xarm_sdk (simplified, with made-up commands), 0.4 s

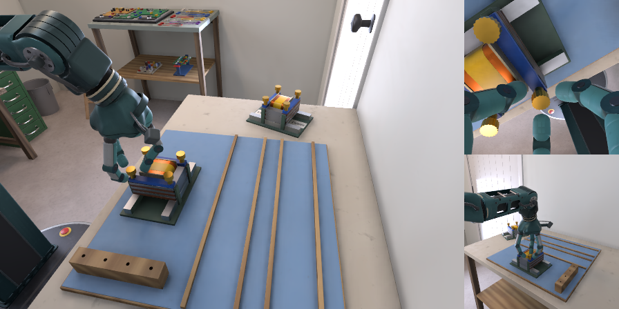R 537 37 104, -12 -7 -99, -84 -52 14, 33, tips 0 -26 153, 21 12 152, -21 12 153. Base. Camera 839 -286 455, -21 74 -64, 97 25 -3
arm.set_servo_cartesian([536.8, 37.3, 104.2, 172.1, 0.0, -58.1])
arm.set_gripper_position(190)
arm.move_thumb(0.0, -25.6, 152.8)
arm.move_index(21.2, 12.3, 152.4)
arm.move_middle(-21.2, 12.2, 152.6)
base.move(0.0, 0.0, 0.0)

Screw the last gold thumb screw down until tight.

arm.set_servo_cartesian([536.7, 38.3, 103.7, 171.9, 0.4, -11.9])
arm.set_gripper_position(118)
arm.move_thumb(0.0, -17.7, 149.6)
arm.move_index(12.6, 7.2, 148.4)
arm.move_middle(-12.0, 6.6, 148.6)
base.move(-0.1, 0.0, 0.0)
